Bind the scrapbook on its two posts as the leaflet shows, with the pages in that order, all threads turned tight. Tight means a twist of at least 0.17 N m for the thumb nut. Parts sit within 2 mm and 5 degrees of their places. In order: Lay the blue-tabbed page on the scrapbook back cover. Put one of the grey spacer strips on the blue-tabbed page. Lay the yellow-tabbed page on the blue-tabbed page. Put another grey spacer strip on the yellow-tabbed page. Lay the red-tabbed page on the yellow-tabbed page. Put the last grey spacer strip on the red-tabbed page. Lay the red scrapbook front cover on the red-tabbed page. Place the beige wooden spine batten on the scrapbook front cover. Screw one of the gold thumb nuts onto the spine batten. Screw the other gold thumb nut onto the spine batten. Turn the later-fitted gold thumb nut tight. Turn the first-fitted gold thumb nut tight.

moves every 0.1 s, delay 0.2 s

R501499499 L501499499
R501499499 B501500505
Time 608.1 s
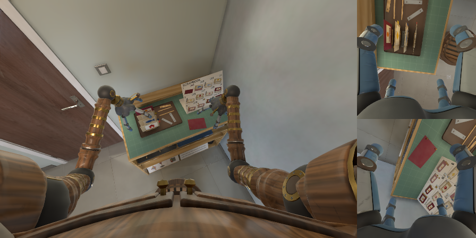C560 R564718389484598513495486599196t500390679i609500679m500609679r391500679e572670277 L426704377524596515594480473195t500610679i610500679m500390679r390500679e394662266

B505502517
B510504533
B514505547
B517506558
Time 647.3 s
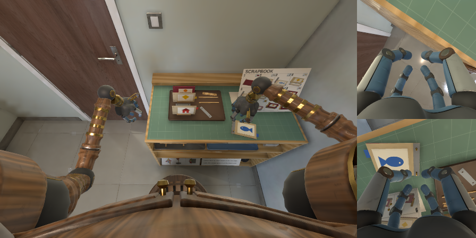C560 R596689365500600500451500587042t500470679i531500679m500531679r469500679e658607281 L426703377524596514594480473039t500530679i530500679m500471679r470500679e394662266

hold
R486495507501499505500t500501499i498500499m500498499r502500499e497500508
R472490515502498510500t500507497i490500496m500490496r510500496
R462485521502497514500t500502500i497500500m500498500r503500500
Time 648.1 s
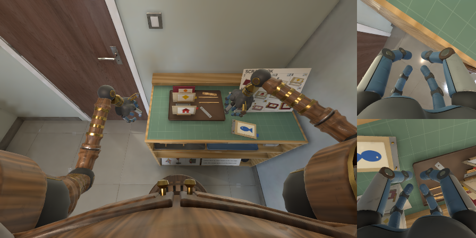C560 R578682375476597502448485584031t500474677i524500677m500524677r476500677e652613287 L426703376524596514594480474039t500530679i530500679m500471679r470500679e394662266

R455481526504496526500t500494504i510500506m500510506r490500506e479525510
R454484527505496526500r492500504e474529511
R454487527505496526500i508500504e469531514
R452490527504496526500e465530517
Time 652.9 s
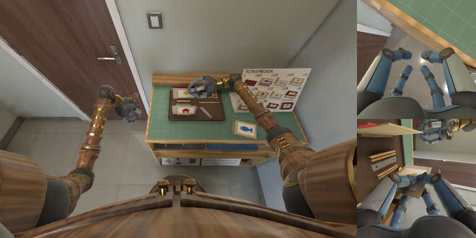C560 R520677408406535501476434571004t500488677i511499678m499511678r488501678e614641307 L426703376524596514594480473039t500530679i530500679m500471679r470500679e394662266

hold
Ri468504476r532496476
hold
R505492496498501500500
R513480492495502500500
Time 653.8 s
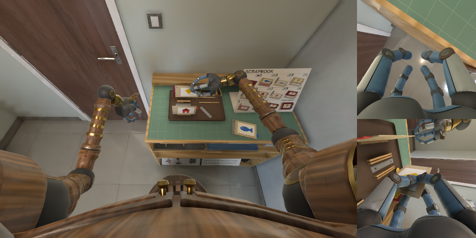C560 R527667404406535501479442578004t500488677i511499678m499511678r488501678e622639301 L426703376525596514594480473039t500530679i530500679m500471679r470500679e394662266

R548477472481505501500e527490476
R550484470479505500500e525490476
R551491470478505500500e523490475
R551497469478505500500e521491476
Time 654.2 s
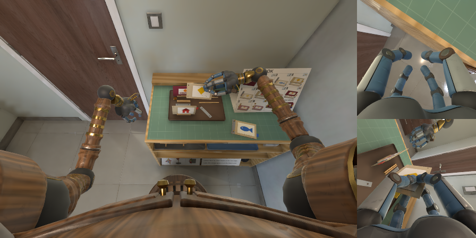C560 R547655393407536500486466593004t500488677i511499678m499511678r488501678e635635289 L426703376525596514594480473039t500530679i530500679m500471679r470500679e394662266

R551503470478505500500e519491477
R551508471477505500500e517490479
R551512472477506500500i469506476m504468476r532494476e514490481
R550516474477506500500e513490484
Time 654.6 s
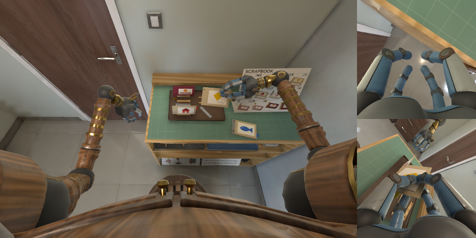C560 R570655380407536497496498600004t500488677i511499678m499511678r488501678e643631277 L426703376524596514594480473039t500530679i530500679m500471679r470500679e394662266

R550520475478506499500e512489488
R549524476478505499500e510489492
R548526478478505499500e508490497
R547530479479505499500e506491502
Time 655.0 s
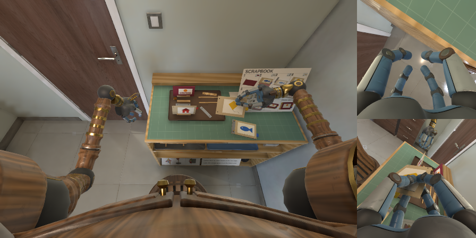C560 R592663369406534495506531595004t500488677i511499678m499511678r488501678e648628269 L426703377524596514594480473039t500530679i530500679m500471679r470500679e394662266

R547532481480505499500e503492508
R546535483480505499500e501492515
R542535485483505499500i469507476r532493476e499493521
R537533488486504498500e496494526
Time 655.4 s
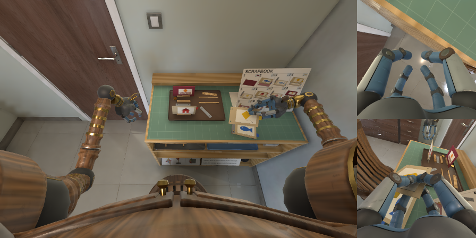C560 R613676361406532493514559580004t500488677i511499678m499511678r488501678e650625271 L426703377524596514594480473039t500530679i530500679m500471679r470500679e393662267

R529528491489502498500e494495529
R522522493491502499500e493497529
R514514496495501499500e493497522
R505505498e496498513
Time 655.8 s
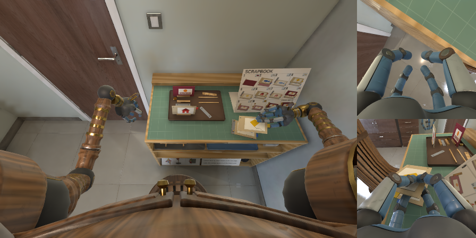C560 R628690356405531492518573566004t500488677i511499678m499511678r488501678e648623281 L426703377524596514594480474039t500530679i530500679m500471679r470500679e393662266

Re498499506
hold
R499499499500500499500t499522485m505468476r532492476
hold
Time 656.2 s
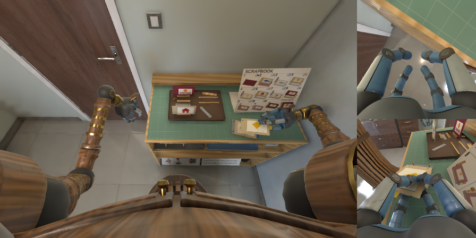C560 R631692355405531491519575563004t500488677i511499678m499511678r488501678e647623283 L426703376524596514594480473039t500530679i530500679m500471679r470500679e393662266

hold
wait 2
R498498499t499522485i469508477r532491476
R497498499
hold
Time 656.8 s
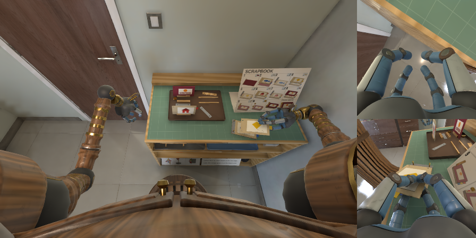C560 R631693356406532491519575563004t500488677i511499678m499511678r488500678e647623283 L426703376524596514594480473039t500530679i530500679m500471679r470500679e393662266

hold
hold
R492500500
R485500502
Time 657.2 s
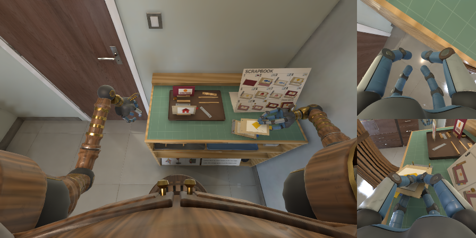C560 R631692356406532491520575563004t500488677i511499678m499511678r488500678e647623282 L426703377524596514594480473039t500530679i530500679m500471679r470500679e393662266

R483500503
R483500503500499501500
R483501503
R484501503
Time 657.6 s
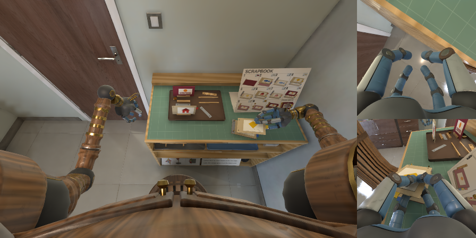C560 R624693357406531491519575563004t500488677i511499678m499511678r488500678e646625281 L426703377524596514594480473039t500530679i530500679m500471679r470500679e393662266

R490501501
R496501500t499522485i469509477m506468476r532490476
R499502499
R499503499
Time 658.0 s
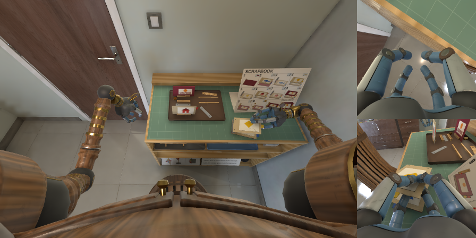C560 R620694358405531490518575563004t500488677i511499678m499511678r488500678e645627280 L426703377524596514594480473039t500530679i530500679m500471679r470500679e393662266

R499503499
R499503499
R499503499
R499503499
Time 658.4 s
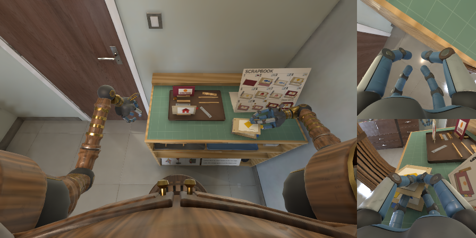C560 R620696358405531490518575563004t500488677i511499678m499511678r488500678e644628281 L426703376524596514594480473039t500530679i530500679m500471679r470500679e393662266

R499504499
R498504498
R498504498
R499503499e498497508
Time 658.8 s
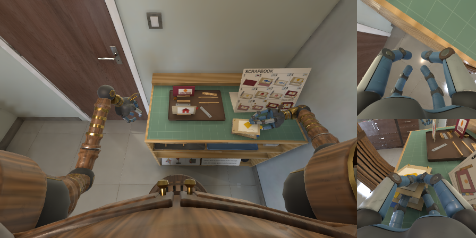C560 R620698358405531490518575563004t500488677i511499678m499511678r488500678e643628283 L426703376524596514594480473039t500530679i530500679m500471679r470500679e393662266

R499502499
hold
R499499499t499522485i469510477m507468476r532489476
hold
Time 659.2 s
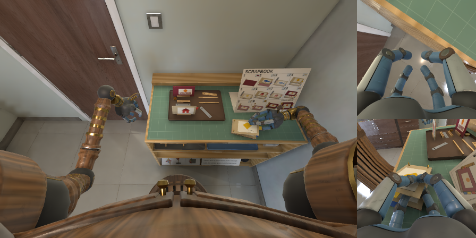C560 R620700358405531490518575563004t500488677i511499678m499511678r488500678e643628284 L426703376524596514594480473039t500530679i530500679m500471679r470500679e394662266

hold
Rt499516490i477506484m504477484r524493483
Rt500505497i493503496m502493496r507497496
R499498499t500499500i501500500m500501500r499500500
Rt500499500i501500500m500501500r499500500
Rt500498499i502500499m501501499r499499499
Rt500498499m501502499r499499499
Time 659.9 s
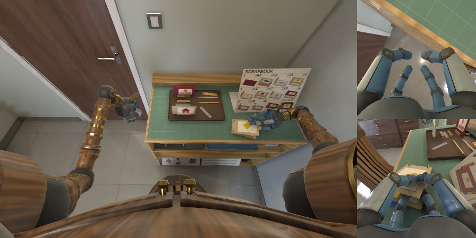C560 R620700358405531490518575563007t500486678i513499678m498513678r486501678e643628284 L426703376524596514594480473039t500530679i530500679m500471679r470500679e394662266

Rt500493500i508501500m501507500r494499500
Rt500491501i510502501m501510501r491498501
Rt500494501m501508501
Rt500498501i504501501m501503501r496499501
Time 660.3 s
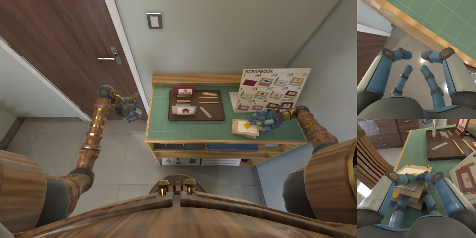C560 R620700358405531490518575563017t500481677i517499678m499518678r482501678e643628284 L426703376524596514594480473039t500530679i530500679m500471679r470500679e394662266

hold
hold
R499498499
hold
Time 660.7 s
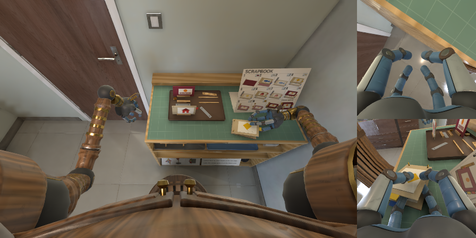C560 R620700358405531490518575563026t500477679i523500679m500523679r477500679e643628284 L426703376524596514594480473039t500530679i530500679m500471679r470500679e394662266

R499497499
R499496498r501500500
R500496498500500499500
R505496497499500496500
R510497496498500492500
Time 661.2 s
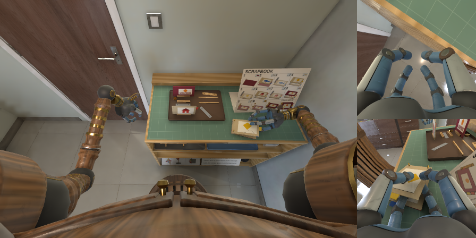C560 R620699358406532490519575563026t500477679i523500679m500523679r477500679e644628283 L426703376524596514594480473039t500530679i530500679m500471679r470500679e394662266

R513499495498500491500
R513500495498500491500
R512501496498500490500
R512502496498500490500
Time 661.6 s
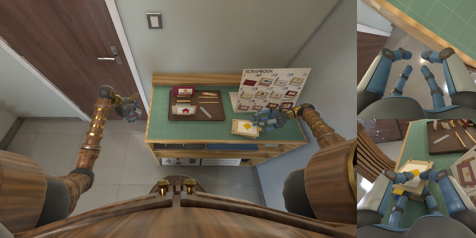C560 R626699357410543489528574561026t500477679i523500679m500523679r477500679e648624279 L426703377524596514594480473039t500530679i530500679m500471679r470500679e393662266

R515502495498500491500
R517501494498500493500e507489502
R519500494498500494500
R519497493498500494500
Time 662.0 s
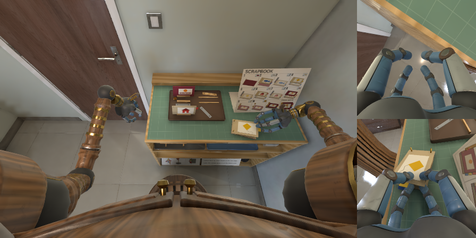C560 R633701355416553487537572558026t500477679i523500679m500522679r477500679e651620277 L426703377524596514594480473039t500530679i530500679m500471679r470500679e393662266

R516487494498500493500
R512478495498500492500
R508471496498500492500e514479488
R506471497498500493500e513479490
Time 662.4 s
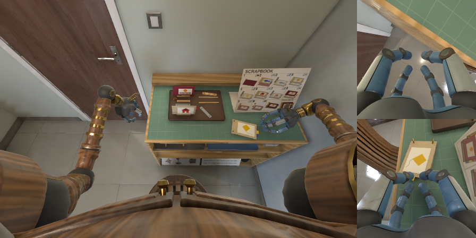C560 R640697353422561486545570556026t500477679i523500679m500522679r477500679e655614274 L426703376524596514594480473039t500530679i530500679m500471679r470500679e393662266

R503483498499500496500
R500495499
hold
hold
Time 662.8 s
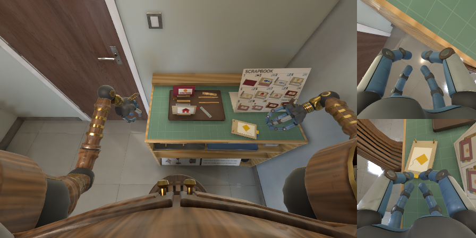C560 R642689352427566485550567555026t500477679i523500679m500522679r477500679e660609270 L426703377524596514594480473039t500530679i530500679m500471679r470500679e393662267

R483498504503494498500t500496500i503500500m500504500r496500500
R466498511506489496500t500491500i509500500m500509500r491500500
R453497516509484494500t500486500i514500500m500514500r486500500e498497513
R448496518511480493500t500484500i517500500m500517500r483500500e498493519
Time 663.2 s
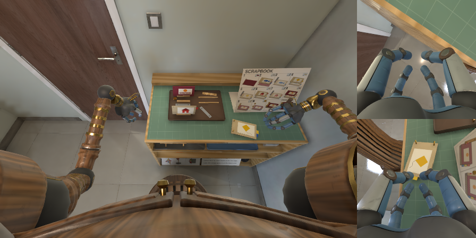C560 R635689355430569481546564562033t500473679i526500679m500526679r474500679e659609271 L426703377524596514594480473039t500530679i530500679m500471679r470500679e393662267

R446495519512477492500t500483500i518500500m500519500r482500500e496494523
R446495518513476492500t500483500i518500500m500519500r481500500e495494526
R448495517514476492500t500483500i519500500m500519500r481500500e494493529
R449495517514476491500t500483500i518500500m500518500r482500500e493491530
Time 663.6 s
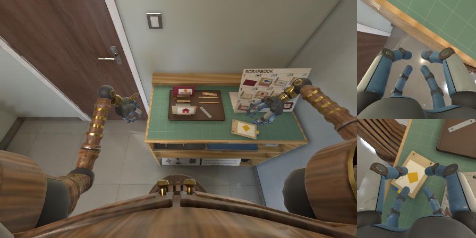C560 R613689363447580474528546584076t500452679i547500678m500547679r453500679e658606280 L426703376524596514594480474039t500530679i530500679m500471679r470500679e394662266

R449496516514475491500t500489500m500512500e490492533
R450496516514475492500e488491535
R450497516513475492500e485491537
R449499516513476491500e482492539
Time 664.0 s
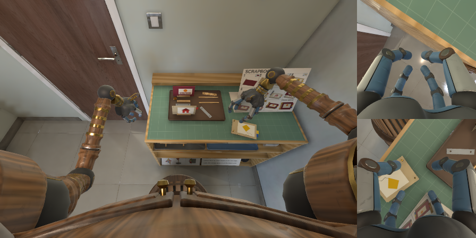C560 R592688370468592475497525597109t500436679i564500678m500564679r436500679e654602293 L426703376524596514594480474039t500530679i530500679m500471679r470500679e394662266

R448500516514476491500e479493540
R447502516514476492500e475493541
R446505515513477493500e471495541
R448507516512479493500
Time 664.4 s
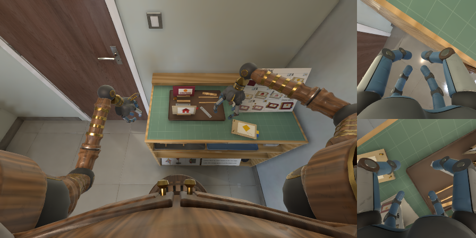C560 R570689378489598486463509592110t500436679i565500678m500564679r436500679e645598311 L426703376524596514594480474039t500530679i530500679m500471679r470500679e394662266

R456509513509484494500
R467510510507489496500
R483506505504494498500
R495501500502498500500
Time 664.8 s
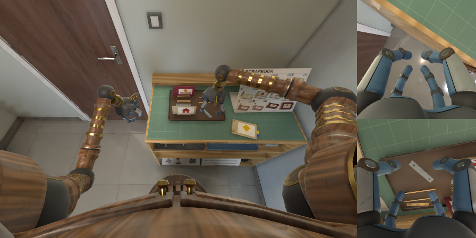C560 R552693385500600498441501580110t500436679i565500678m500564679r436500679e633598325 L426703376524596514594480474039t500530679i530500679m500471679r470500679e394662266

hold
hold
hold
hold
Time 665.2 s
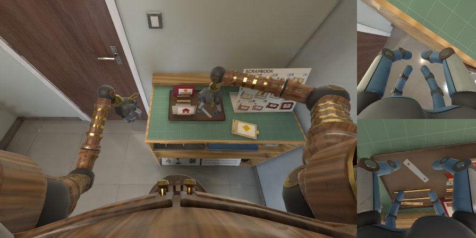C560 R550693385500600500439500579110t500436679i565500678m500564679r436500679e632598325 L426703376524596514594480473039t500530679i530500679m500471679r470500679e394662266

R501500500
hold
R501500499
hold
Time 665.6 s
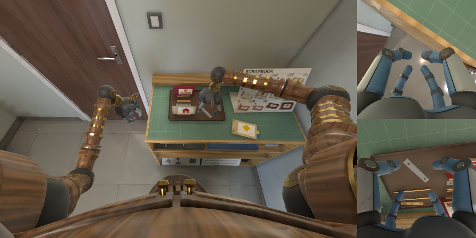C560 R550693386500600500439500579110t500436679i565500678m500564679r436500679e632599325 L426703376524596514594480473039t500530679i530500679m500471679r470500679e394662266

hold
hold
R499510499500501500500
R498520499e492510502
R498523499e492510502
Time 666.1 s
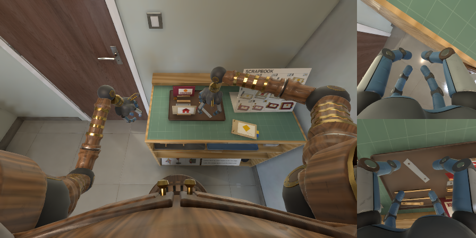C560 R550695386500600500440500580110t500436679i565500678m500564679r436500679e632600325 L426703376524596514594480473039t500530679i530500679m500471679r470500679e394662266

R499520500e493510501
R499517498e495509500
R499512498
R500505499
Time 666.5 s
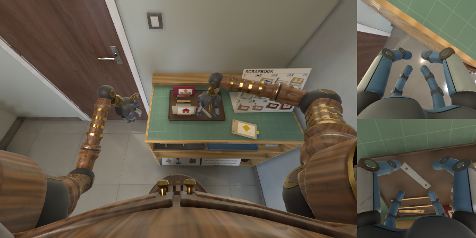C560 R550705385500600500440500580110t500436679i565500678m500564679r436500679e629604325 L426703376524596514594480473039t500530679i530500679m500471679r470500679e394662266

hold
R501501499
hold
hold
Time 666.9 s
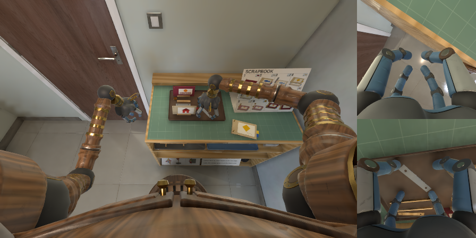C560 R550706386500600500440500580109t500436679i565500678m500564679r436500679e629605325 L426703376524596514594480473039t500530679i530500679m500471679r470500679e394662266

Rt500502500i499499500m499499500r501500500
Rt500507500i493500500m500493500r507500500
Rt500512500i488500500m500488500r512500500
R500500499t500510500m500488500
Rt500505500i495500500m500495500r505500500
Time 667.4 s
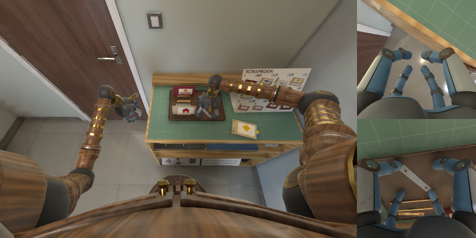C560 R550706386500600500440500580098t500442679i561500679m500559679r439500679e629604325 L426703376524596514594480473039t500530679i530500679m500471679r470500679e394662266

Rt500502500i496500500m499500500r505500500
Rt500502499m500495499r503500499
Rt500504499i495500499m500493499r505500499
hold
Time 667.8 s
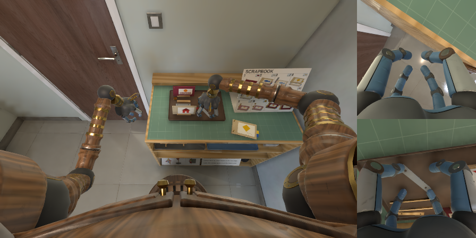C560 R550706386500600500440500580089t500447679i553500679m500556679r447500678e629604325 L426703376524596514594480473039t500530679i530500679m500471679r470500679e394662266

hold
hold
hold
hold
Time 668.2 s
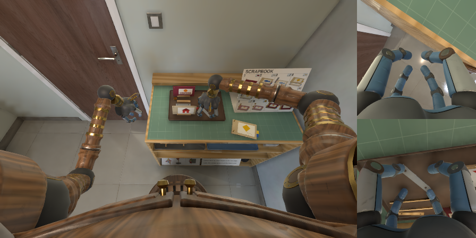C560 R550706386500600500440500580088t500448678i550500678m500556679r450500678e629605325 L426703376524596514594480473039t500530679i530500679m500471679r470500679e394662266

hold
hold
R501497499
R501493499
R500488499
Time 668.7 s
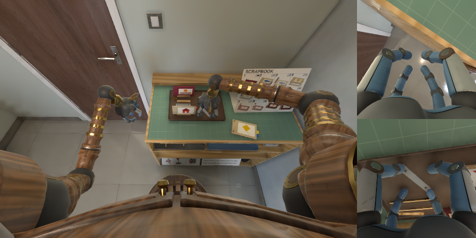C560 R550706386500600500440500580088t500448678i550500678m500556679r450500678e629604325 L426703376524596514594480473039t500530679i530500679m500471679r470500679e394662266

R500484499
R500480499
R500479499
R500485499
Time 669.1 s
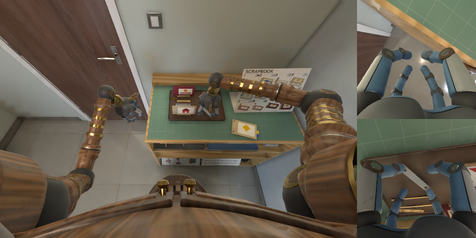C560 R550701385500600500440500580088t500447679i550500678m500555679r450500678e631602325 L426703376524596514594480473039t500530679i530500679m500471679r470500679e394662266

hold
R500499499
hold
R501499498500501500500
